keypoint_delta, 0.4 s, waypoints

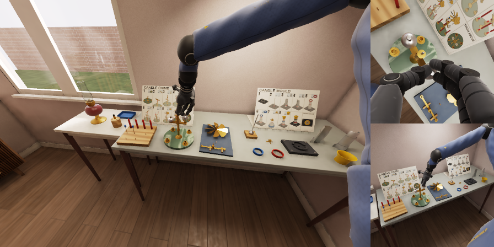R -7 357 636, -7 91 41, 68 -26 69, 0, tips 0 -12 176, 15 3 175, -15 12 178. Base. Head -7 34. Camera 1375, 0 57 82, 100 0 0

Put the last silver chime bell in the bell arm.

R500510499500500500500500500t500508497i500499499m500488495 B500500500
